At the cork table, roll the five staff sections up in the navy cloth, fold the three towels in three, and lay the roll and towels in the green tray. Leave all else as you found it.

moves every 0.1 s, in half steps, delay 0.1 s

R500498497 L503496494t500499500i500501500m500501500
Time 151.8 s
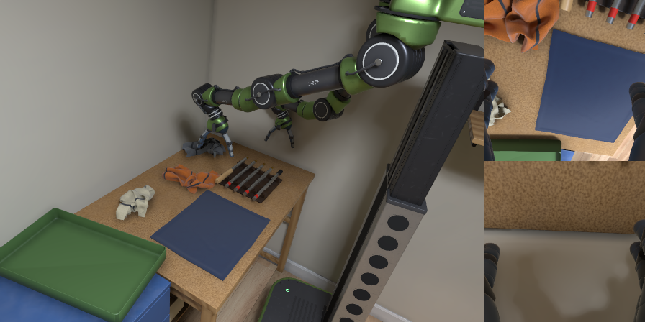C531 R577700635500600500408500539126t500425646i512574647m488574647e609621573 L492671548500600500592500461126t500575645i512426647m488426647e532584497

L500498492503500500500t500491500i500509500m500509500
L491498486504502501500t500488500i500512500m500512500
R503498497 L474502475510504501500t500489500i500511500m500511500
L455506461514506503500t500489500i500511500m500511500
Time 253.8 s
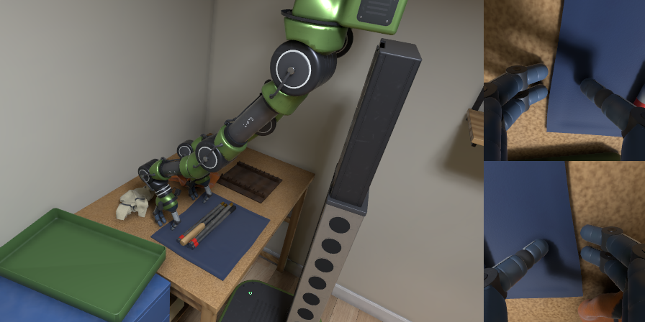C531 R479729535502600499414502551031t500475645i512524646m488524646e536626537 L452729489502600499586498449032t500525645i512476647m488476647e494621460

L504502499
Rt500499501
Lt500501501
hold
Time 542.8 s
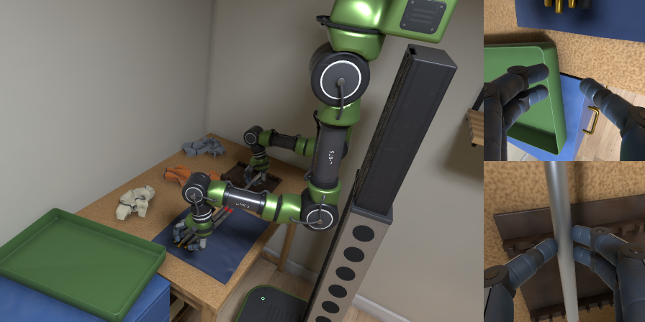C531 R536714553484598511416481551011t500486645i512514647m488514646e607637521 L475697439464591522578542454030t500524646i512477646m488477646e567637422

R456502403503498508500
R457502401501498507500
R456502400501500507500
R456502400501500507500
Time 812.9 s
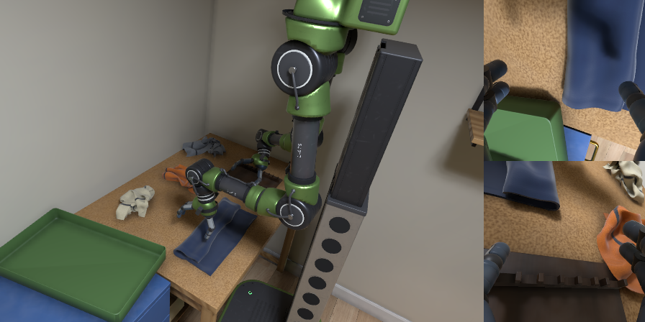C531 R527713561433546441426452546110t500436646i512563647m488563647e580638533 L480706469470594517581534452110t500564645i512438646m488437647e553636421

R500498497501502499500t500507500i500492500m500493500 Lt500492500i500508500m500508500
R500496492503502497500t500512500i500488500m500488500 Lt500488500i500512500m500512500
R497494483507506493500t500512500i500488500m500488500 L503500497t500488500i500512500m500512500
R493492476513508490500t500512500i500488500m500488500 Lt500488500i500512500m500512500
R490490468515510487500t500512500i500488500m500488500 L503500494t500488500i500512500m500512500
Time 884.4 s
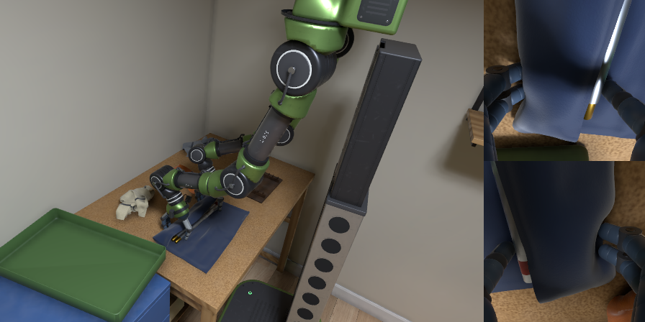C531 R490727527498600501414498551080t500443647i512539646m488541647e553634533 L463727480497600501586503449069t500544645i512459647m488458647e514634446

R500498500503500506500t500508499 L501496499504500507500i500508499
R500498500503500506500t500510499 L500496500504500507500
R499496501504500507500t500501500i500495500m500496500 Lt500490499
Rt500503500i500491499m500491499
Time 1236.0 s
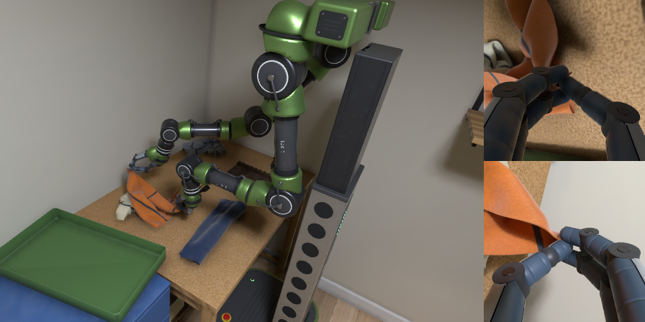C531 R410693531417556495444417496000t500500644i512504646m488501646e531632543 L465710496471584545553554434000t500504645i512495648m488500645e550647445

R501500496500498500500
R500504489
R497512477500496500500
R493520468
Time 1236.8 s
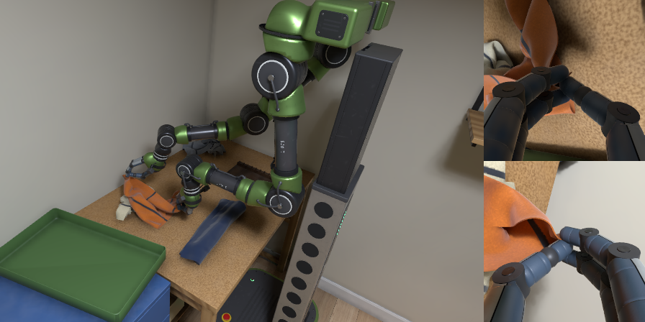C531 R408697523418556492444417495000t500500644i512504646m488501646e526628540 L465710496471584545553554434000t500504645i512495648m488500645e550647445

R494518466
R497512477
hold
hold
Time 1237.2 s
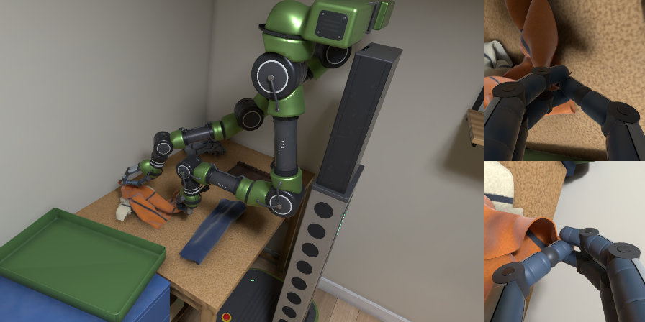C531 R406701516418556490444417493000t500500644i512504646m488501646e520622536 L465710496471584545553554434000t500504645i512495648m488500645e550647445

R504498499
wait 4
Rt500515490i500488493m500487492
Rt500500497i500501498m500501497
Rt500484501i500515501m500513500
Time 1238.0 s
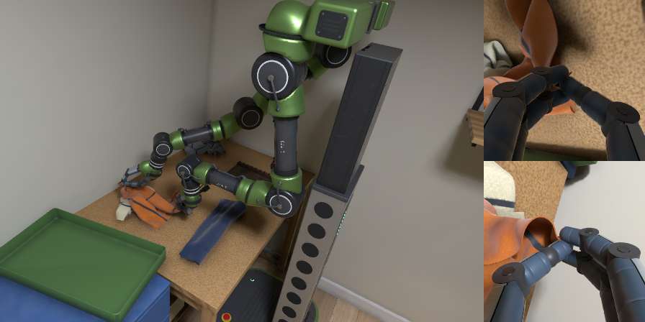C531 R406702516418556490444417493000t500500644i512504646m488501646e520621536 L465710496471584545553554434000t500504645i512495648m488500645e550647445

Rt500478502i500516501m500518500
Rt500476503i500520502
Ri500511500m500514501
Rt500494500
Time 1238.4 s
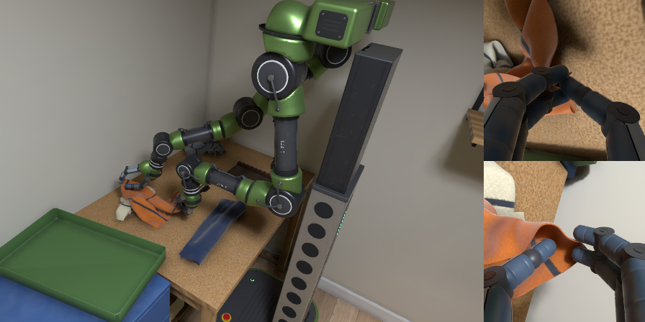C531 R406701516418556490444417493026t500477645i512522647m488518646e520621536 L465710496471584545553554434000t500504645i512495648m488500645e550647445

Rt500499500i500501500
hold
hold
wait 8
R504492504
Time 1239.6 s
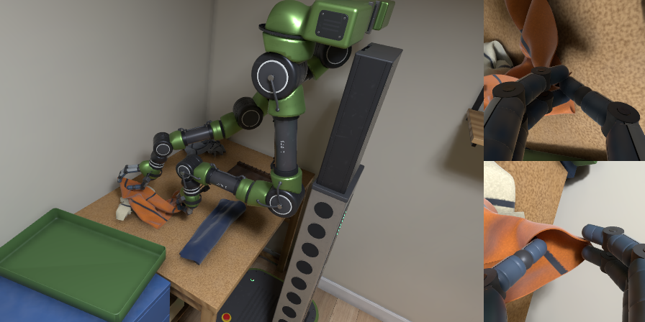C531 R406702516418556490444417493034t500474645i512525647m488524646e520621536 L465710496471584545553554434000t500504645i512495648m488500645e550647445

R510482510
R518466518
R530454527
R540450537
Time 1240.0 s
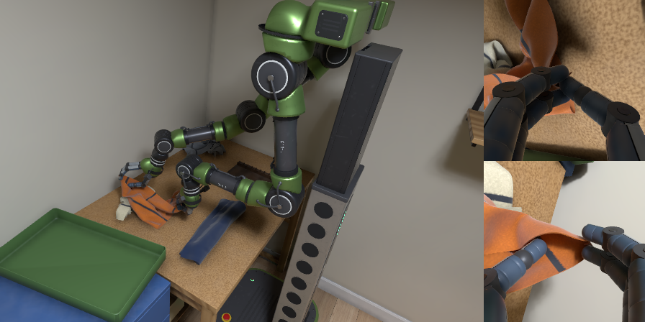C531 R407698517418556490444417493034t500474645i512525647m488524646e523624537 L465710496471584545553554434000t500504645i512495648m488500645e550647445

R547456544499502499500
R551470548497506492500
R553484546494510486500
R555494546491512480500
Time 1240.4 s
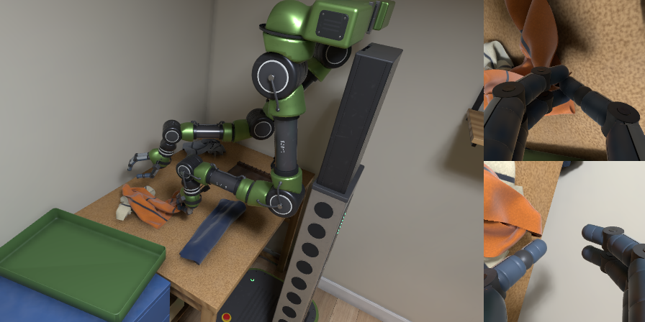C531 R415691525419559491442419495034t500474645i512525647m488525646e534633541 L465710496471584545553554434000t500504645i512495648m488500645e550647445

R558498546491514477500
R562500548491514477500
R565500548493514476500
R568502548491514477500
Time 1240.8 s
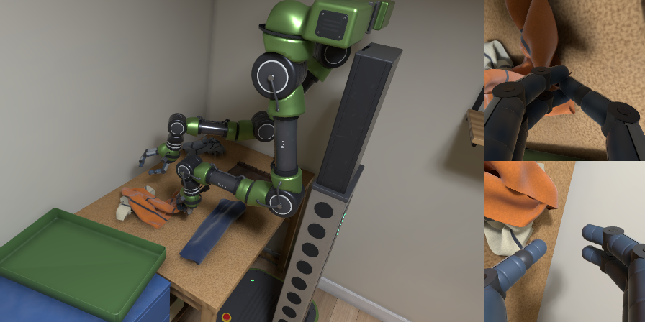C531 R425692533427568494432427504034t500474645i512525647m488525646e539637545 L465710496471584545553554434000t500504645i512495648m488500645e550647445

R568502548490516476500
R571506548490516476500
R574508548491516475500
R577510548493514476500
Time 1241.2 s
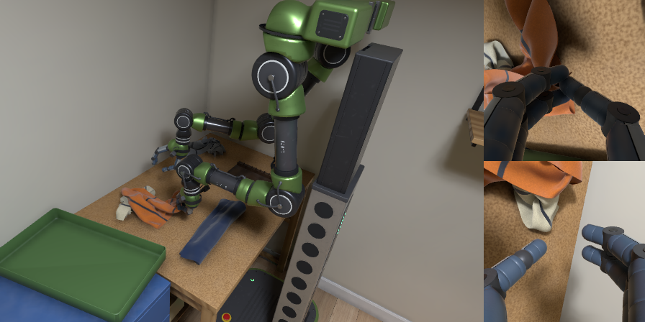C531 R437693541437578496423438515034t500474645i512525647m488525646e544640548 L465710496471584545553554434000t500504645i512495648m488500645e550647445

R579512548493514476500
R584514549491514477500
R585518548491514477500
R581518546493514482500
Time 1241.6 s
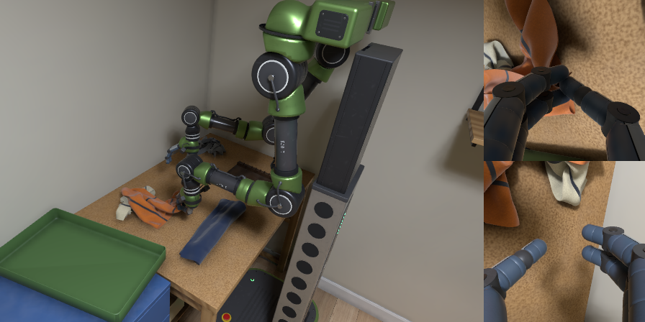C531 R451695549448585497417450524034t500474645i512525647m488525646e551643551 L465710496471584545553554434000t500504645i512495648m488500645e550647445

R572518541494512486500
R557516531494510492500
R540510520496508496500
R521506510
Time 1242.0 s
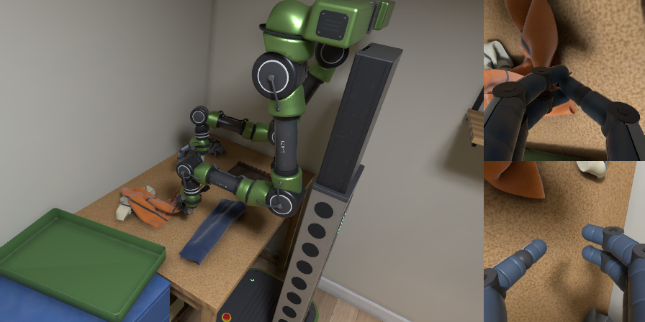C531 R463698556455589497415458532034t500474645i512525647m488525646e558645553 L465710497471584545553554434000t500504645i512495648m488500645e550647445

R510502504
hold
hold
hold
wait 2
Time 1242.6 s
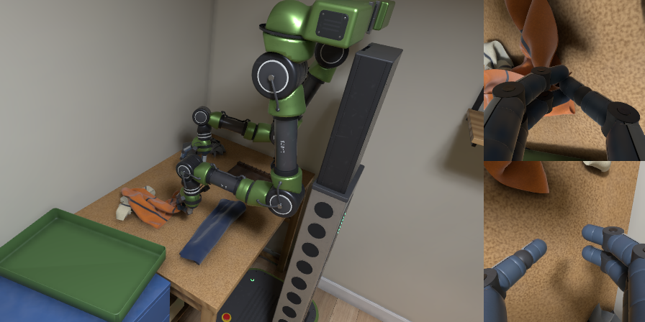C531 R464699557455589497415459533034t500474645i512525647m488525646e560646553 L465710497471584545553554434000t500504645i512495648m488500645e550647445

hold
R501500499503496500500
R500502497503492500500
R497504494506486500500
R497508492507478499500
R494512489511470497500
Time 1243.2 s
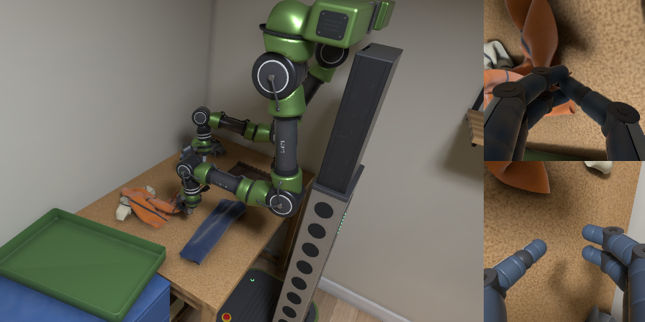C531 R464699556455589496414458529034t500474645i512525647m488525646e559646553 L465710497471584545553554434000t500504645i512495648m488500645e550647445

R493514487513466496500
R491514486513462496500
R491514486513462496500
R493514484513460493500
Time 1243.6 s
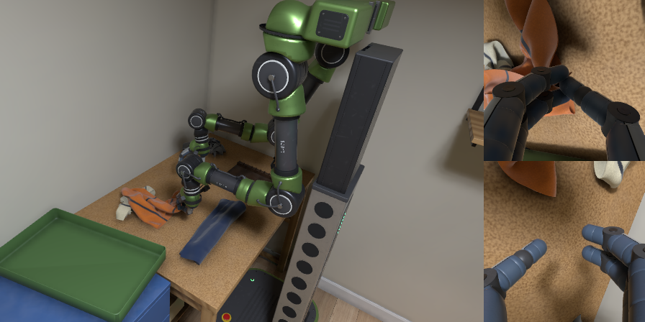C531 R463702554458591494409459510034t500474645i512525647m488525646e556645552 L465710497471584545553553434000t500504645i512495648m488500645e550647445

R491514486513462493500
R491514486513462493500
R491514486513462493500
R491514486514462494500
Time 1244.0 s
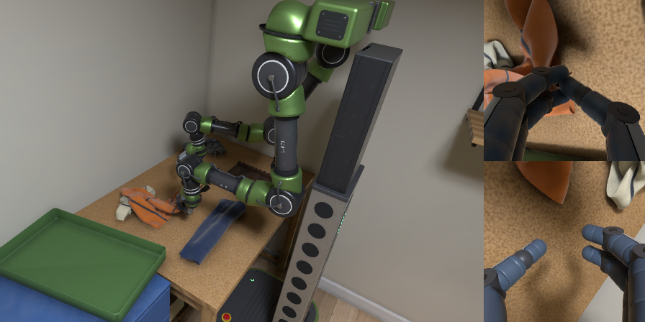C531 R461705552463593492408463485034t500474645i512525647m488525646e552643551 L465710497471584545553553434000t500504645i512495648m488500645e550647445

R493514487514462494500
R493514484513462496500
R493514484513462496500
R493514484513460496500
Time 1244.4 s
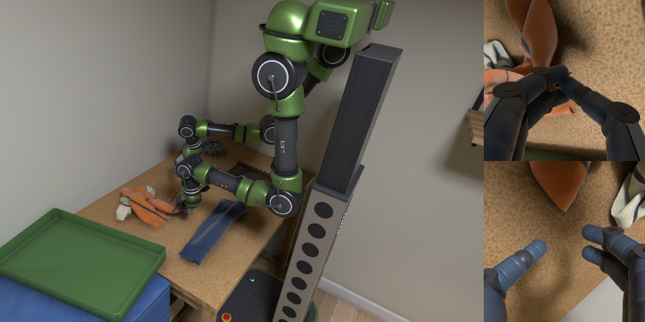C531 R459707549469595491413468462034t500474645i512525647m488525646e548641549 L465710496471584545553553434000t500504645i512495648m488500645e550647445

R491514486514460494500
R491514486514462494500
R491514486513462493500
R491514486513462496500
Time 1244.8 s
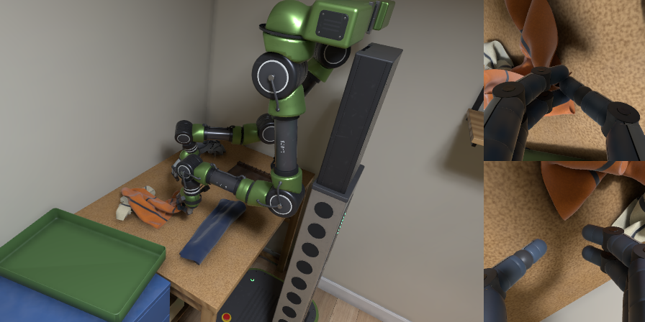C531 R458710547474596492424475440034t500474645i512525647m488525646e544640547 L465710496471584545553553434000t500504645i512495648m488500645e550647445

R491514486513462496500
R493514487511466497500
R494510489510470496500
R497508492507476496500
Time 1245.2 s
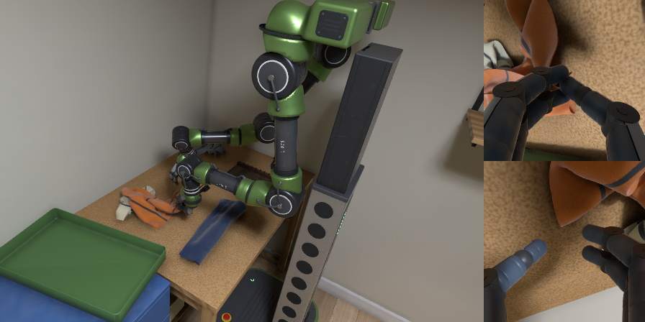C531 R456713545479597494438482423034t500474645i512525647m488525646e541638544 L465710496471584545553554434000t500504645i512495648m488500645e550647445

R497506494506484497500
R500502497503492500500
R501500499
hold
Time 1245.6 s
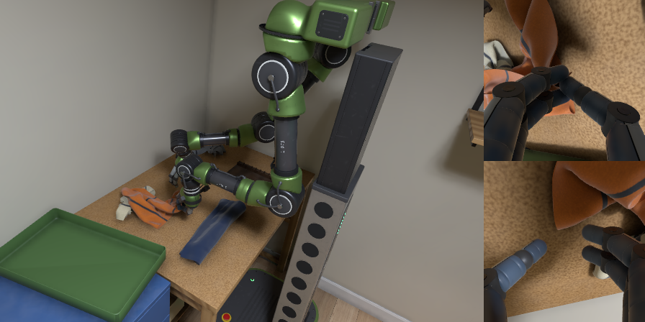C531 R455714543481598495447486416034t500474645i512525647m488525646e540637543 L465710496471584545553554434000t500504645i512495648m488500645e550647445

hold
hold
R501502499
R501508499500498497500
R503520497
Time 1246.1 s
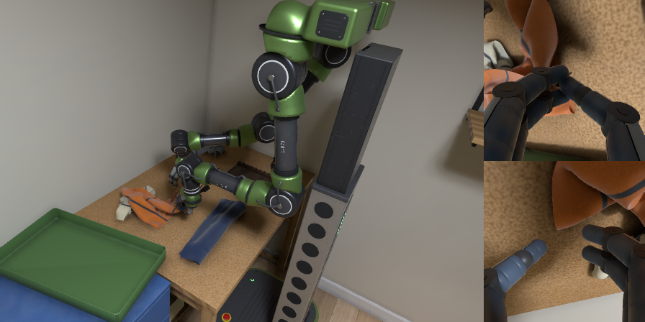C531 R455714543481598495448486416034t500474645i512525647m488525646e540637543 L465710496471584545553554434000t500504645i512495648m488500645e550647445

R503530497500498494500
R504540496499498493500
R503546494499496490500
R503544494499496490500
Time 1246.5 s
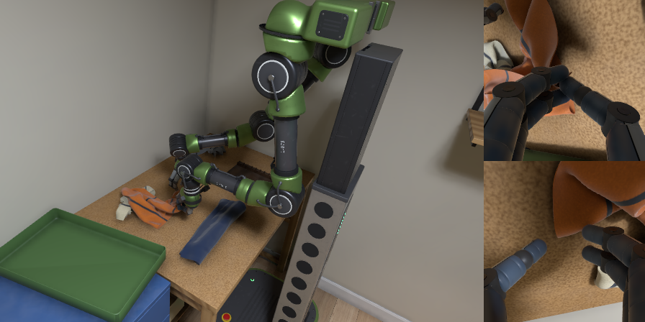C531 R455719543484599495448487415034t500474645i512525647m488525646e536635542 L465710496471584545553554434000t500504645i512495648m488500645e550647445

R501540496500498492500
R503530497500498494500
R504520499
hold
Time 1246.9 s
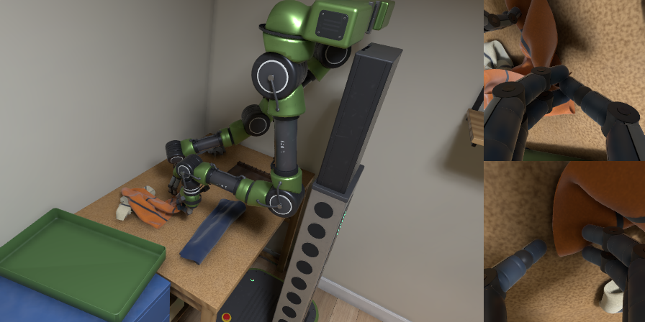C531 R455727542490599494449490414034t500474645i512525647m488525646e527628541 L465710496471584545553553434000t500504645i512495648m488500645e550647445

hold
hold
hold
R501500499t500505500i500495500m500496500
hold
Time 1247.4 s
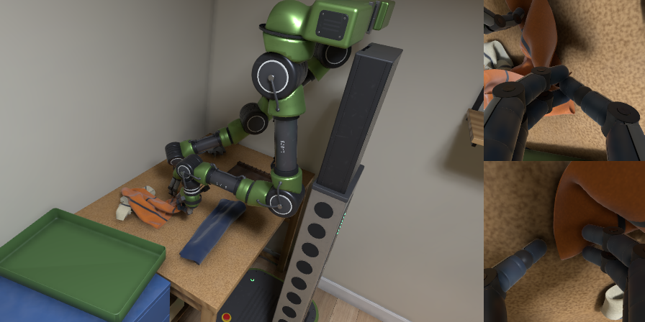C531 R455728542490599494449490414034t500474645i512525647m488525646e527628541 L465710496471584545553554434000t500504645i512495648m488500645e550647445

R500500497t500505500i500495500m500495500
R500498497t500505500i500495500m500496500
R500498497t500505500i500495500m500496500
R500498497t500505500i500495500m500496500
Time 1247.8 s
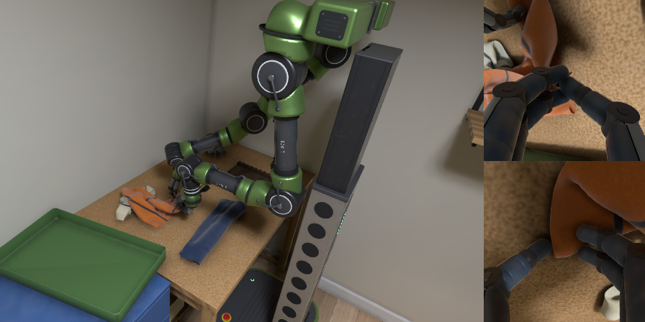C531 R455728541490599494449490414023t500479645i512520647m488520646e526627541 L465710496471584545553554434000t500504645i512495648m488500645e550647445

R500498497t500505500i500495500m500496500
R500498497t500505500i500495500m500495500
R501498496t500505500i500495500m500495500
R501498496t500505500i500495500m500495500
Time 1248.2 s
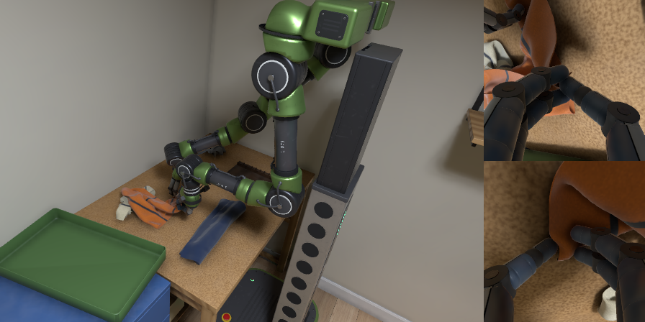C531 R455728541490599494449490414011t500486645i512513647m488515647e525626540 L465710496471584545553554434000t500504645i512495648m488500645e550647445

R500498497t500505500i500495500m500495500
R500498497t500505500i500494500m500495500
Rt500505500i500494500m500495500
Rt500506500i500494500m500494500
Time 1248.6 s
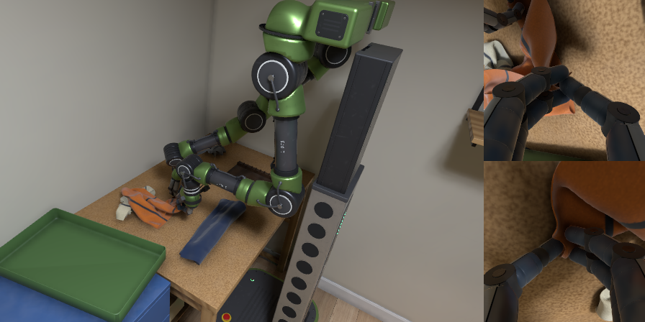C531 R454728540490599494449490414001t500491646i512509647m488510647e524625540 L465710496471584545553554434000t500504645i512495648m488500645e550647445

Rt500507499i500493499m500494499
Rt500502499i500493499m500493499
Rt500505498i500495498m500496498
Rt500514494i500489495m500490496
Rt500523488i500483491m500484492
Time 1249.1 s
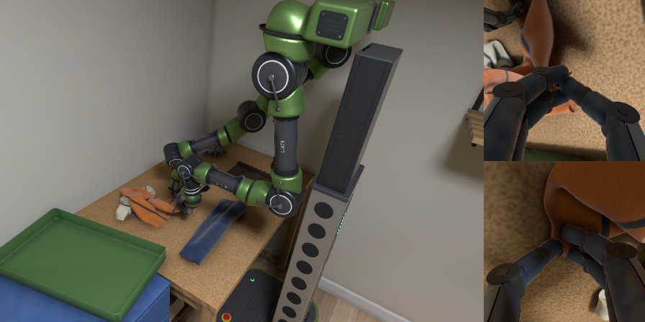C531 R454728540490599494449489414000t500492647i512506648m488507647e524625540 L465710496471584545553554434000t500504645i512495648m488500645e550647445

Rt500528483i500478488m500479489
hold
Rt500527484
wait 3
R504496504
R506488506
R509476511
R513464515
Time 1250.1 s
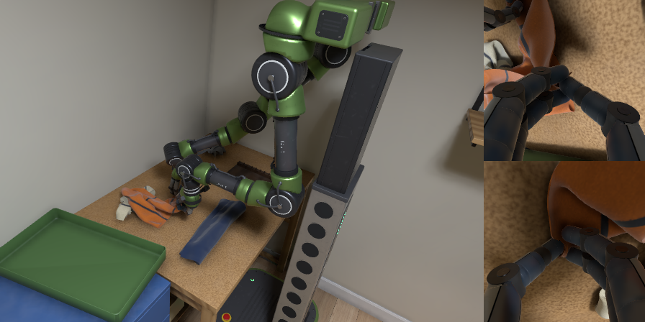C531 R455727540490599494449490414000t500492647i512506648m488507647e525626540 L465710496471584545553554434000t500504645i512495648m488500645e550647445

R513458518
R516456518
R511464514
R509476511
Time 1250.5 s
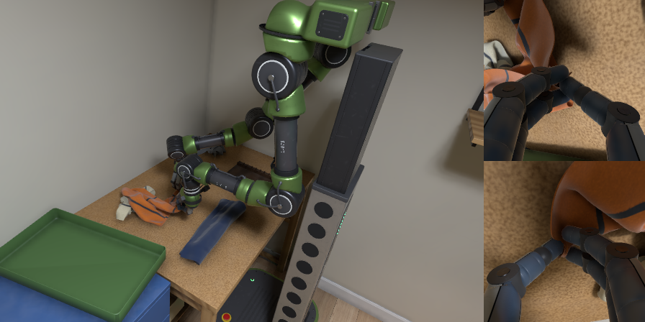C531 R457720543490599494449489414000t500492647i512506648m488507647e534634543 L465710496471584545553554434000t500504645i512495648m488500645e550647445

R504488507
R503494503
hold
hold
hold
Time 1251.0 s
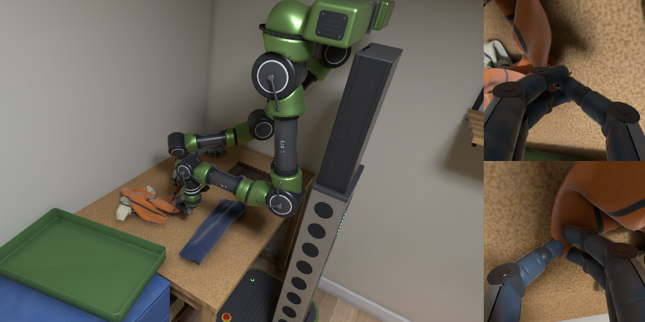C531 R457718544490599494449490414000t500492647i512506648m488507647e535635543 L465710496471584545553554434000t500504645i512495648m488500645e550647445

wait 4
R503496500499502501500 L501496501501500501500
R504492501500506503500 L500494503
R507484504500512508500 L497488503503500503500
R509476506500518514500 L494482506501498504500
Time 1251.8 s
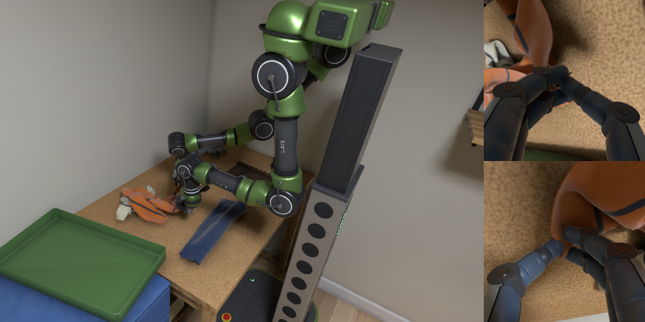C531 R457717544489599494448489415000t500492647i512506648m488507647e536635543 L465710497471584546553554435000t500504645i512495648m488500645e550647445

R511470508500524517500 L492474509503496506500
R514464511500528520500 L490470510503494506500
R516460513502530521500 L487468513504494507500
R516460515500530523500 L486466514504496507500
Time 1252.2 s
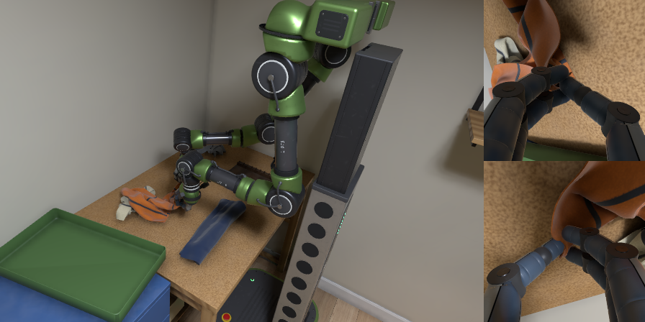C531 R458712546478597497438483423000t500492647i512506648m488507647e543639544 L463706498467582546553557437000t500504645i512495648m488500645e550647445

R514458517500530523500 L487464516504496507500
R514458520500530523500 L489462517503496506500
R514456520500530523500 L489462520503494506500
R516456521500530520500 L487462521504494507500
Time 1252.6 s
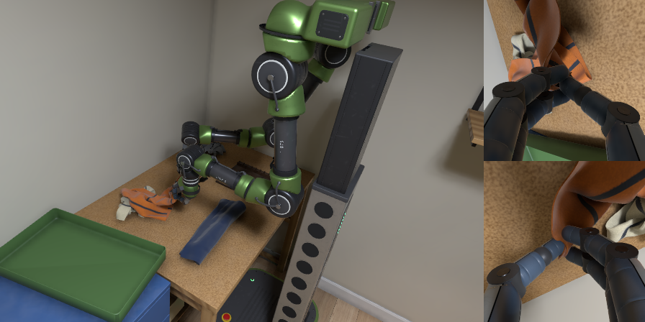C531 R460704549463593503427473437000t500492647i512506648m488507647e554644546 L460699501462580547552560440000t500504645i512495648m488500645e548647445

R517456523500530520500 L487460521
R516454524500530523500 L486460523504496507500
R517454525500530523500 L486458523504496507500
R516452527500530523500 L486458523504494507500
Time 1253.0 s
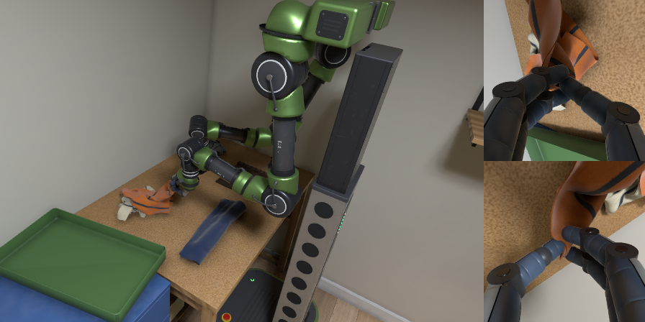C531 R462697553454588509421465449000t500492647i512506648m488507647e559646547 L458693504459577548552563442000t500504645i512495648m488500645e546648445

R517452528502532521500 L486456523506494506500
R517452528500530523500 L486456526506496506500
R516450530497528523500 L486456528507496507500
R517450531493524524500 L486454528507496510500
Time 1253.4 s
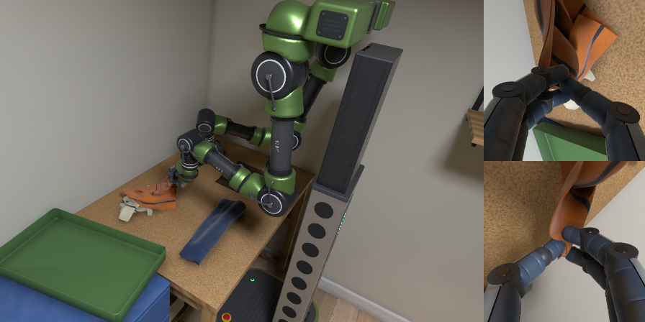C531 R465689558446582519419454464000t500492647i512506648m488507647e565647548 L455686509454575549551567446000t500504645i512495648m488500645e544648446

R516448535490522524500 L487454533509498508500
R519448538487520524500 L489452537510498510500
R517446542487520524500 L490450544511498511500
R517446545487520524500 L492450548511498511500
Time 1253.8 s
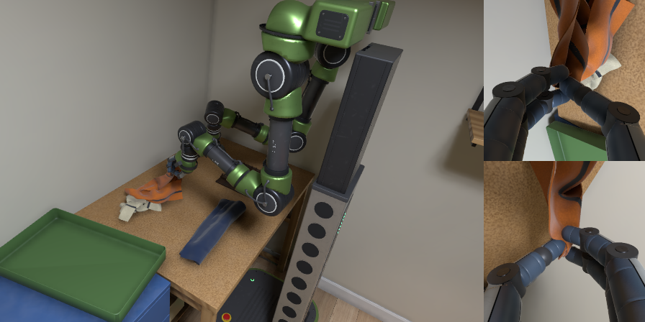C531 R467679565436574522423440479000t500492647i512506648m488507647e573649550 L452677516449569552548573451000t500504645i512495648m488500645e540649448

R516442549489520526500 L492448551511498511500
R517442551489520526500 L492446557511498511500
R516440555489520526500 L492446559511498511500
R517440556489520526500 L493444564510498510500
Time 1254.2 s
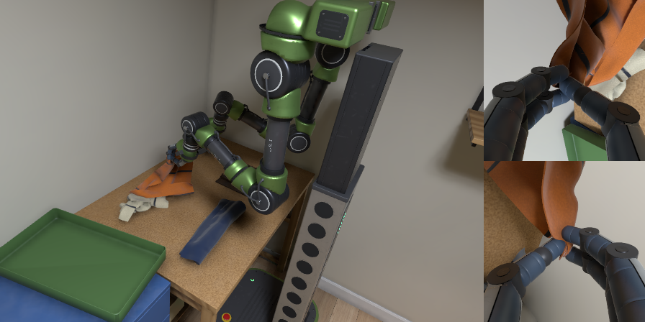C531 R469670572430567524430429491000t500492647i512506648m488507647e577649550 L450669524444562555544578456000t500504645i512495648m488500645e537649449

R516438558487520527500 L496442566510498510500
R516438561487520527500 L496440569511498511500
R516436564487520524500 L496440572511498511500
R516436564487520524500 L495440574511498511500
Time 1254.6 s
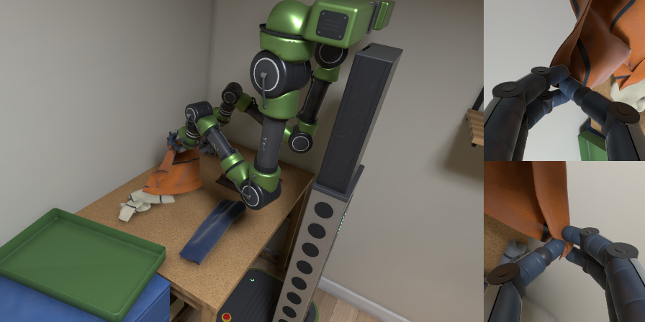C531 R472660583423557528441419504000t500493646i512506648m488507647e581650551 L449659535440555558540583461000t500504645i512495648m488500645e531650454

R516440561489518523500 L496444569510500510500
R514446554490516521500 L497450562509500508500
R510458541494512517500 L499462547507500507500
R507470527497510511500 L500472531
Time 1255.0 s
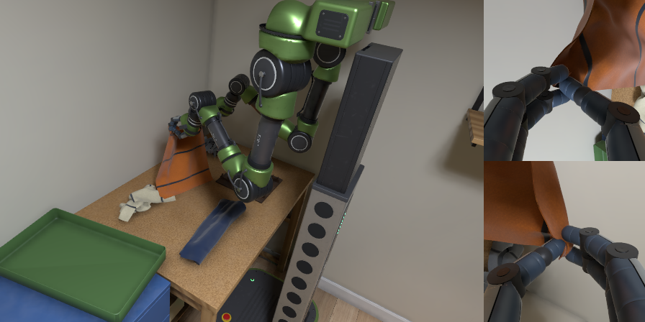C531 R474649594419548533454413516000t500493646i512506648m488507647e581650552 L448649548436548560535588466000t500504645i512495648m488500645e524649462

R504484513 L500484514
R504492504 L501492504501500501500
R503498500499500501500
hold
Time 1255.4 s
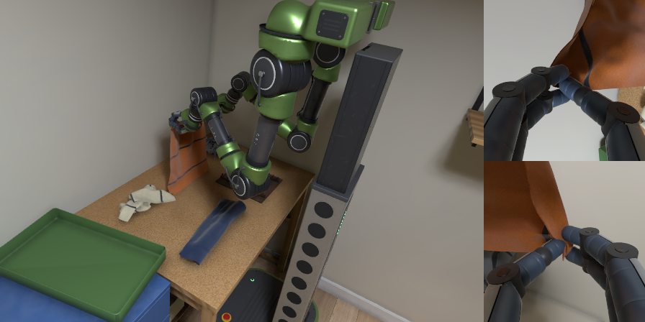C531 R474647596419547535457412518000t500493646i512506648m488507647e581650552 L447647550436547561534588467000t500504645i512495648m488500644e523649464

hold
hold
R501498499
hold
